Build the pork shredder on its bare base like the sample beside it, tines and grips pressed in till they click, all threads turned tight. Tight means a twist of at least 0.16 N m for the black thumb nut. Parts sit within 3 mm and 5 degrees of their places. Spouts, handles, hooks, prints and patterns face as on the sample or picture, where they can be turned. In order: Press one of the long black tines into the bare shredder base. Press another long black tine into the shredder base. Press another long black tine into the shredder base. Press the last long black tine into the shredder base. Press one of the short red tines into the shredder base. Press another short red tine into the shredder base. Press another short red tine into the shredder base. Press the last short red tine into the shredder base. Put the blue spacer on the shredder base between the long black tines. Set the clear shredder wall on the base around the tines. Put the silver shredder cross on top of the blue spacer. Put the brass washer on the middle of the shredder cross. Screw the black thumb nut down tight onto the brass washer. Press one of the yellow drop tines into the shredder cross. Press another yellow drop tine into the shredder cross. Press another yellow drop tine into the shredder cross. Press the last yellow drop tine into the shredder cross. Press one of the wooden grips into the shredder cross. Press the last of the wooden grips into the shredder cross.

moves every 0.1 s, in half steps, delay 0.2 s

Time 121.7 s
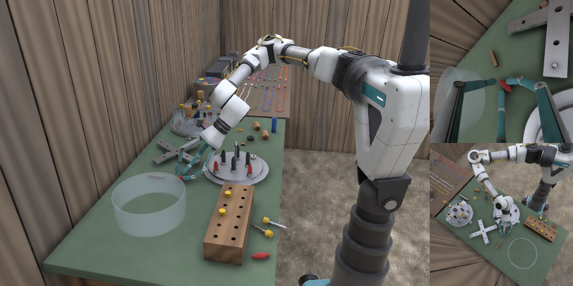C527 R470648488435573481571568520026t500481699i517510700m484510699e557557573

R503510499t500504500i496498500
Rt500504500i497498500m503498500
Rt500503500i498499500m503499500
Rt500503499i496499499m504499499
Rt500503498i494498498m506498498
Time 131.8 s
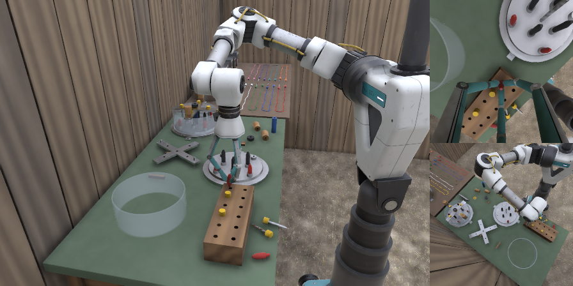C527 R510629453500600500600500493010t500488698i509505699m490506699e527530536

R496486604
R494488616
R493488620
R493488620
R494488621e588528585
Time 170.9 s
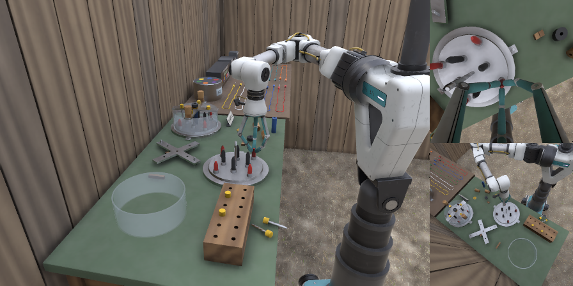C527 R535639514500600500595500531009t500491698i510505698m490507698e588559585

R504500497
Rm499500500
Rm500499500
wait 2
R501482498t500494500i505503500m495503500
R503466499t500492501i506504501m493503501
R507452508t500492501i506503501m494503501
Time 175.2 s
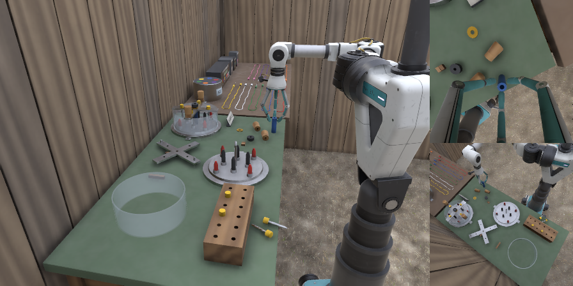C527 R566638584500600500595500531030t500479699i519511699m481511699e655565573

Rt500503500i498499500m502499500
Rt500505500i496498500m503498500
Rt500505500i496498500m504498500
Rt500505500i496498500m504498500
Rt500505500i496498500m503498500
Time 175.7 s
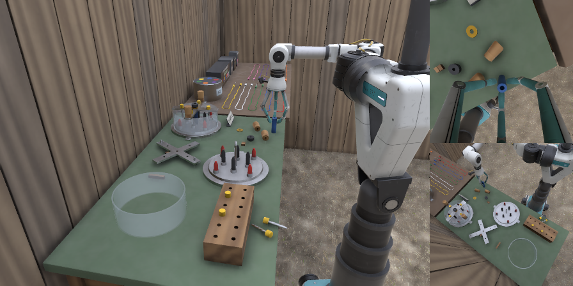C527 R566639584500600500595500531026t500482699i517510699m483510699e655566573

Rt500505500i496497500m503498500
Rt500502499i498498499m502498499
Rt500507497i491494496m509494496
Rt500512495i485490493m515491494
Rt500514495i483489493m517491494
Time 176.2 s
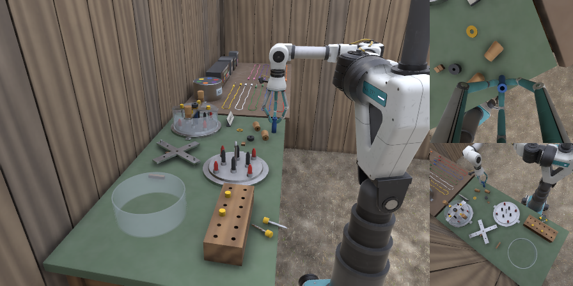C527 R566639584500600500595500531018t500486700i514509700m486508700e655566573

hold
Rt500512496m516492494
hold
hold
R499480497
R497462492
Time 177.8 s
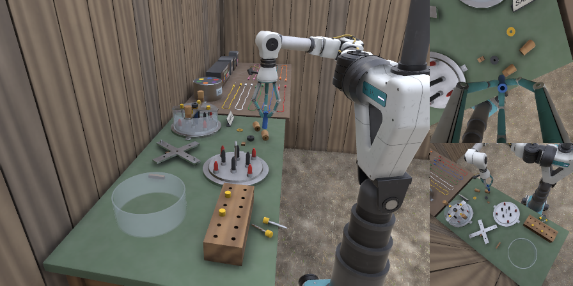C527 R549621556500600501593500537015t500488699i513508699m488508699e629562584

R436456386500492500500
R436458386
R436458386500494500500
R437458385497494501500
R439458385497492501500
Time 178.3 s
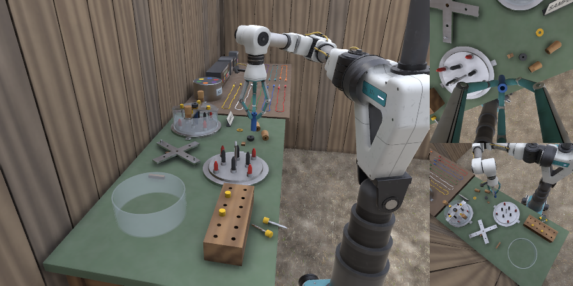C527 R534612531500600501591499541015t500488699i513508699m488508699e596559586

R441460389499492502500
R446466402500494500500i482491493
R456474420500496500500
R473494445
R488512470499498502500e484498492
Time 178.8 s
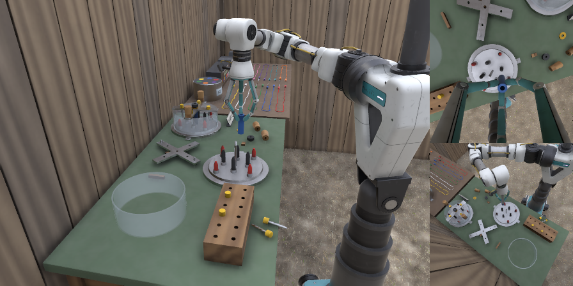C527 R521605510500600501589500546015t500488699i513508699m488508699e570555579

R497516488
hold
hold
hold
hold
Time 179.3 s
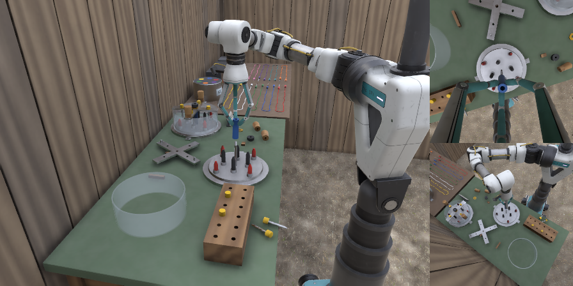C527 R517606503500600500588500547015t500488699i513508699m488508699e562554576

hold
R504498497
hold
Rt500511496i483489492m517494493
hold
R503496499
hold
Ri481491493m515492494
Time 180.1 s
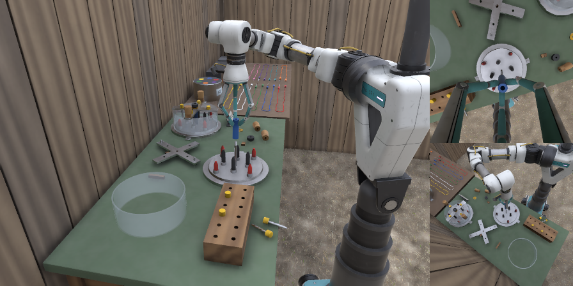C527 R517606503500600500588500547015t500488699i514508699m489508698e562554576

R504500497
R503504495503500499500
R503510493504500500500
R502510492504500500500
R501512494
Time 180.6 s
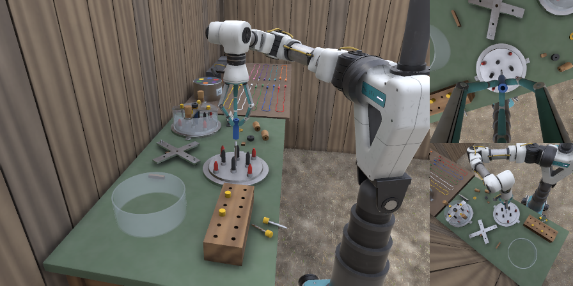C527 R517607503500600501588499547015t500488698i514508699m489508698e562554575

R502510496502500501500
R503510499
R504510497
R504510497
R502512496
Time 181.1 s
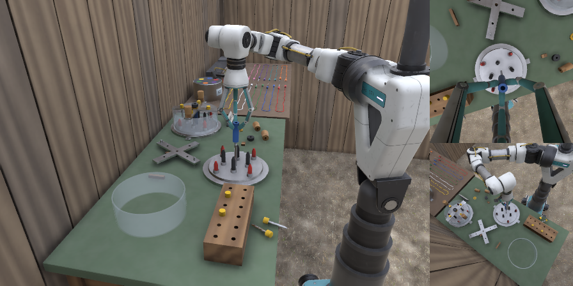C527 R517609503500600503588499547015t500488698i514508699m489508698e561555575

R501510498t501510497i480491492
R501510498
R503510499
R504510497
R504510497
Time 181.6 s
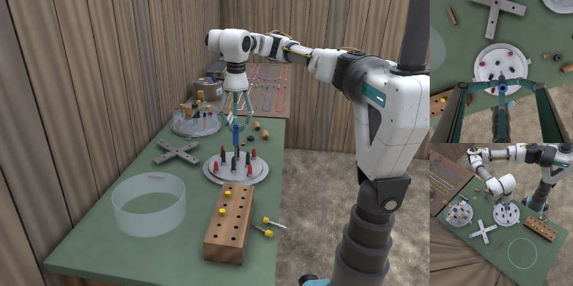C527 R517612503500600503588499547015t500488699i514509699m488508698e561556575

R502508496
hold
hold
hold
R503512499
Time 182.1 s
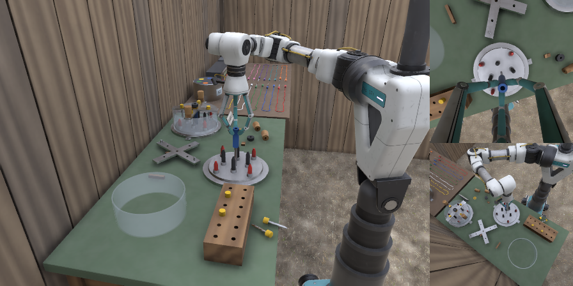C527 R517614502500600503588499547015t500488699i514509699m488508698e561556575

R503528499
R503548499
R504558497
R504564497
R503560499
R501550498
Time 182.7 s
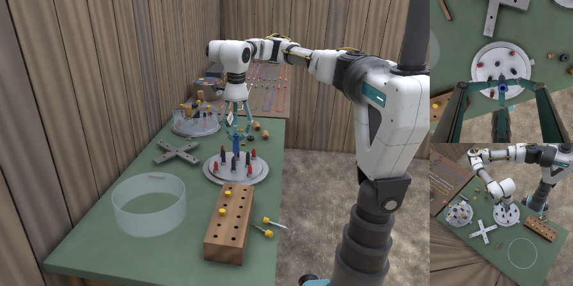C527 R517622503500600503588499547015t500488699i513509699m488508698e562559576

R502536496
R502526496
R504518497
hold
hold
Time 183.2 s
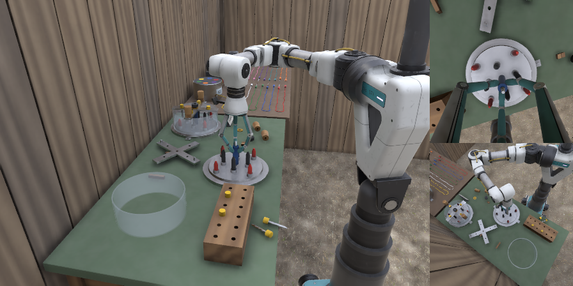C527 R517633502500600503588499547015t500488699i514509699m488508698e563563576

hold
Rt501508498i485493495m512495496
Rt500503499i495497498m504498499
Rt500499500i501500500m499500500
Rt500499500i501501500m499501500
Rt500498500i501501500m499501500
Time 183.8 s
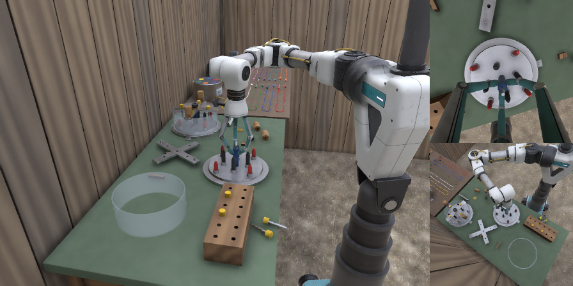C527 R517634503500600503588499547016t500487699i514508699m488508699e563563576

R501496498t500498500i501501500m498501500
Rt500494500i503502500m496502500
Ri503502500
Rt500496500i502501500m497501500
R503490499
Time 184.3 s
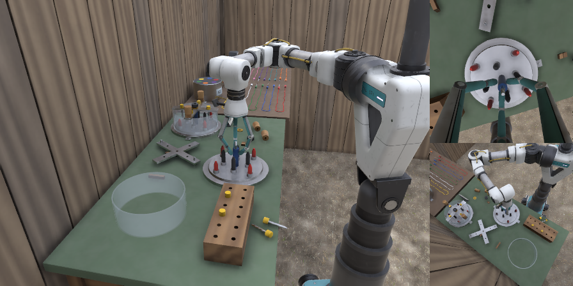C527 R517634503500600503588499547026t500481699i518511699m484510699e563563576

R503476499t500499500e504486500
R502450496
R498424495
R489408486
R476406476
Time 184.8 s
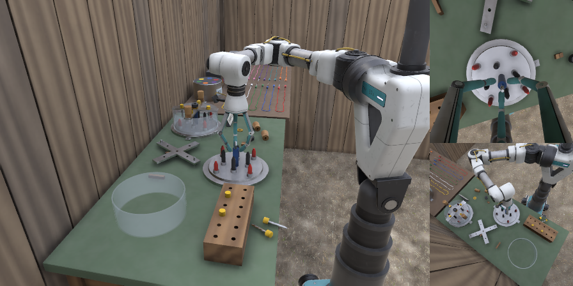C527 R517629503500600503588499547030t500479699i519511699m482511699e563561576

R456422457
R436450437
R421478423
R413500417500500500500e413492431
R411512417
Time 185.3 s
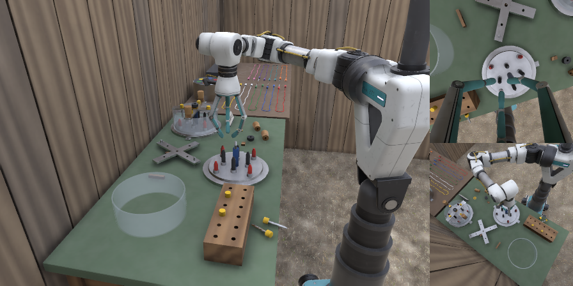C527 R508613495500600503588499547030t500478699i519511699m482511699e553556570

R411518417
R411520417497500501500
R410520418
R410518418
R411518417
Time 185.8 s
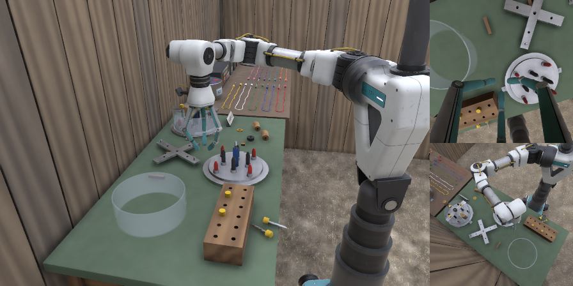C527 R486616475501600502588498547030t500478699i519511699m482511699e530555549

R411520417
R411520417
R411518417498500504500
R411518417
R416518424
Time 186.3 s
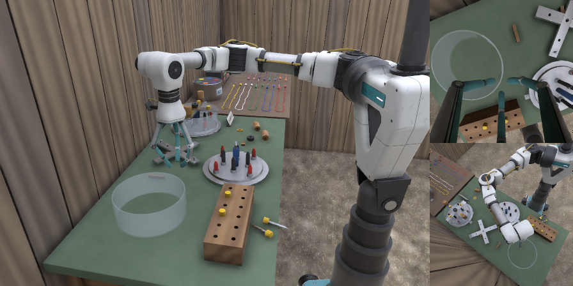C527 R465621457501600501588498547030t500478699i519511699m482511699e517557527

R427518433
R448522451499500502500
R470526470
R489524486
R498514495
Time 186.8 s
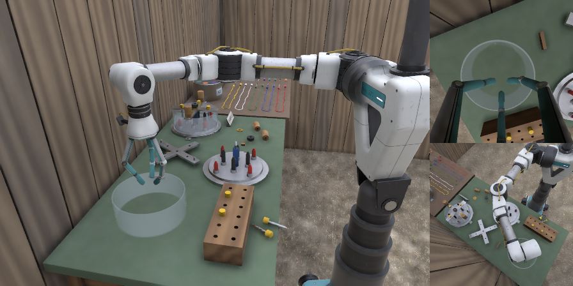C527 R451625445501600501588499547030t500478699i519511699m482511699e512558510

hold
R503498499499500502500
hold
hold
Rt500494501i505502501m494503501
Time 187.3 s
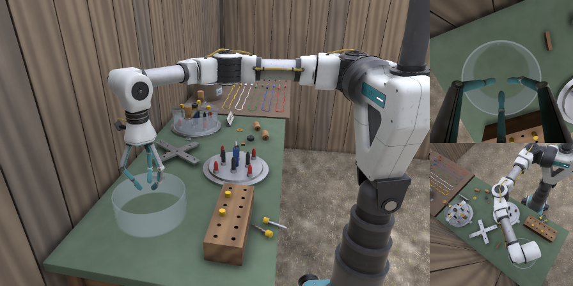C527 R450628444500600500588500547030t500478699i519511699m482511699e511560508

Rt500469504i527515503m472516504
Rt500434498i558533497m441534498
Rt500419486i573543485m427542485
Rt500435480i559534480m442533479
hold
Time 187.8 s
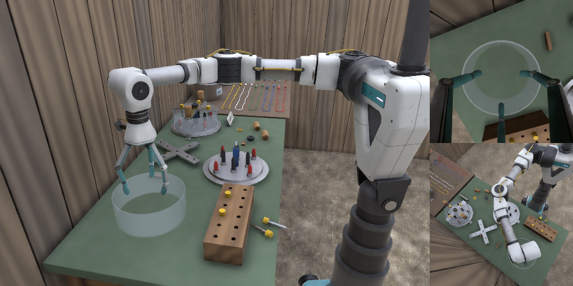C527 R450628444500600500588500547166t500409697i577544698m423545698e512560508

Rt500488494
Rm497502498
hold
R502504496
R502516496
R504534497
R504546497
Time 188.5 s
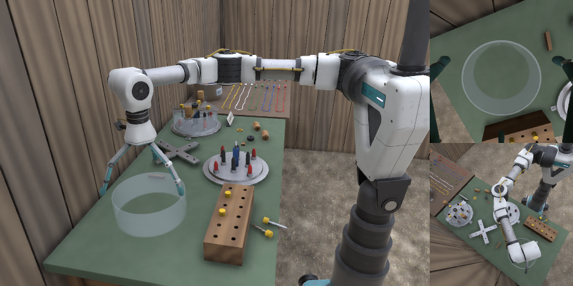C527 R450628444500600500588500547175t500375683i608562683m392562682e512560508

R503550499
R503544499
R503534499
R504526497
R502516496
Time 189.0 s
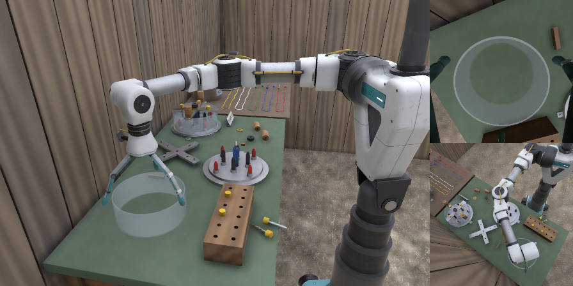C527 R450638444500600500588500547175t500375683i608562683m392562682e512564508

hold
hold
R503498499
Rt500506503i495497502m505497503
hold
Rt500505502m505497502
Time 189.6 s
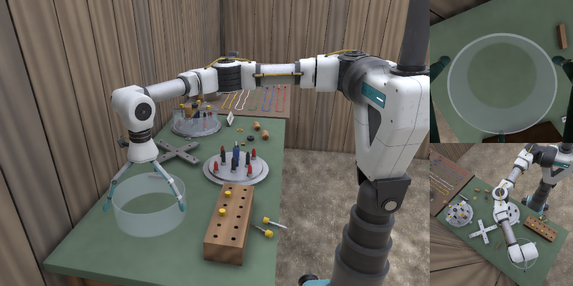C527 R450642444500600500588500547175t500375683i608562683m392562682e512566508

Rt500504501i497498502m503498502
Rt500504501i496498503m504498503
Rt500504502i495498504m504498504
Rt500499500i495497504m505497504
Rt500502501i496497502m504498502
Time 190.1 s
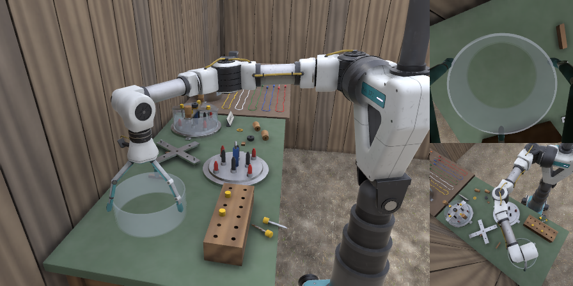C527 R450642444500600500588500547175t500384686i601558687m400558687e512566508

Rt500508503i490494504m510494504
Rt500514505i483491507m516491506
Rt500514505i482490507m517490507
Ri483490508
Rt500512505
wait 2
R503482499
R503462499
R505428503
R513402506
R530390521
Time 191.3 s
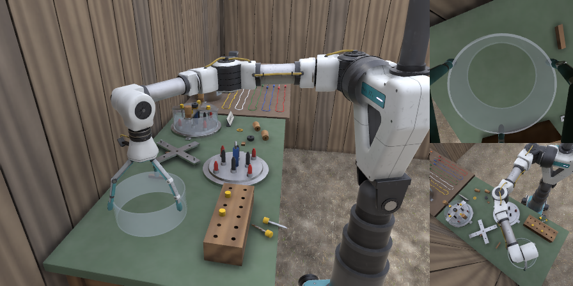C527 R450640444500600500588500547175t500386687i598556687m403556688e512565508

R548394538
R569414561
R584436575e537474605
R594458581e543484611
R598468583e551490612
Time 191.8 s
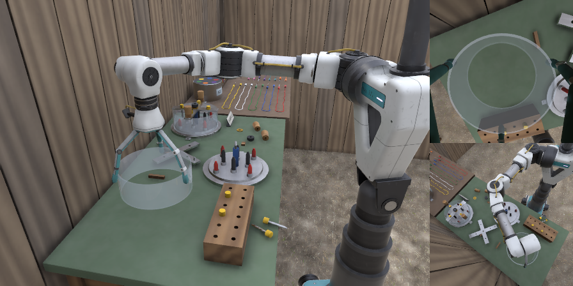C527 R457619450499600500588500547175t500386687i598556688m403556688e514556518

R598474583
R598474583
R600474584
R600474584
R598474583
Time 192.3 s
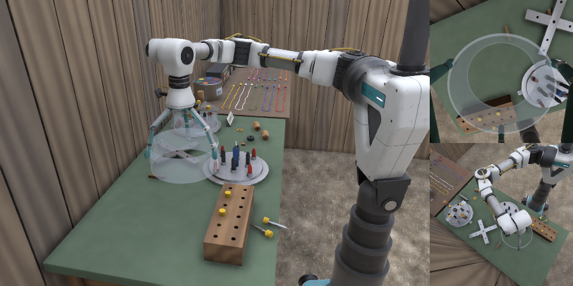C527 R477612468499600500588501547175t500386687i598556687m403556688e525553542

R598474583
R598474583
R598478583
R593494579
R586518571
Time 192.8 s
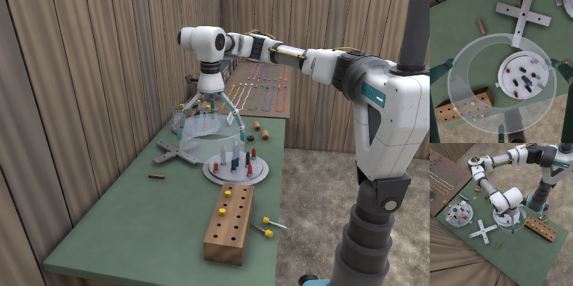C527 R501607489499600500588501547175t500386687i598556688m403556688e547553566

R567554555e588522557
R548584538e573524543
R526600519i484489507m515491507
R513602506
R504584500
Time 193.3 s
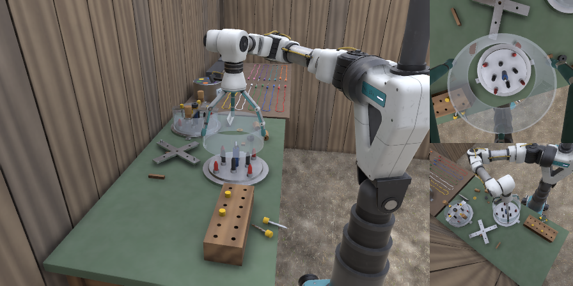C527 R516614502499600500588500547175t500386687i598556688m403556688e562557576

R504558497
R504530497
hold
hold
hold
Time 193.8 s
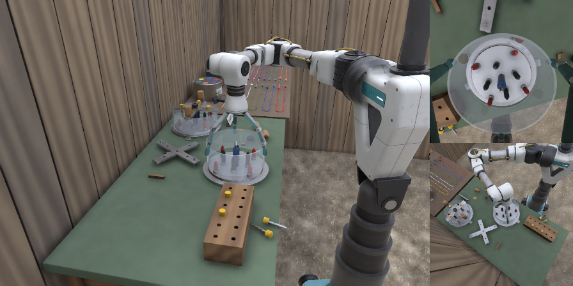C527 R517632503500600500588500547175t500386687i598556687m403556688e565562577

hold
R501498498
R501502498
R501506498t500513506i485490508m514490507
R502510496
R504510497
R504510497
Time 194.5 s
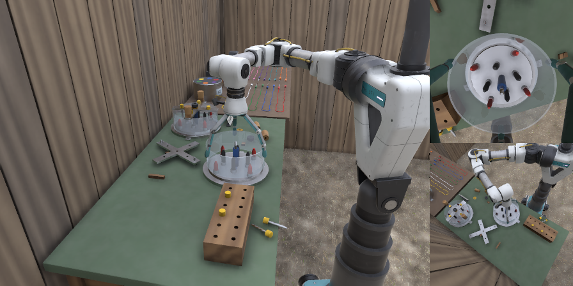C527 R517634503500600500588500547175t500386687i598556688m402556688e565562577

R503510499
R501508498
R502508496
R502508496
R504508497
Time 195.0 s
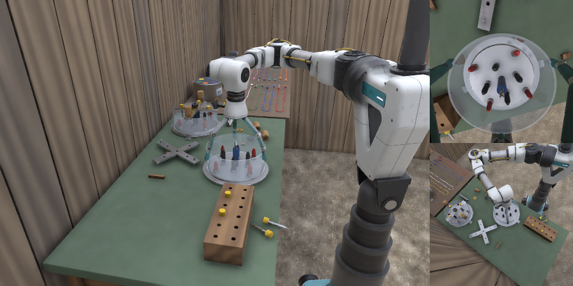C527 R517636503500600500588500547175t500386687i598556688m402556688e565563577

R503506499
R503504499
hold
hold
Ri486491507m514492507
